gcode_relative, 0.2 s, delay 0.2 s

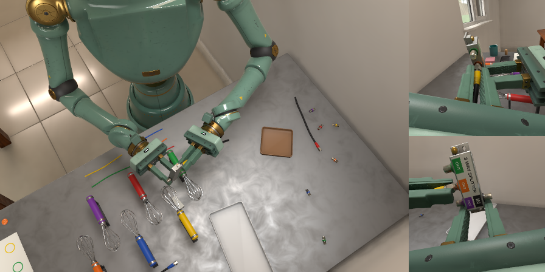R 528 13 224, 80 61 -1, 60 -78 19, 25. L 508 52 254, 67 -74 -1, -69 -62 -37, 11. Base. Camera 896 43 1337, -40 7 -92, 19 98 0

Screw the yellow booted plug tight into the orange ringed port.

T1 G91 G1 X0.0 Y0.0 Z0.0 A0.0 B0.0 C0.0 S0.0
T2 G91 G1 X-0.6 Y0.9 Z0.0 A-2.2 B3.0 C-0.8 S25.5
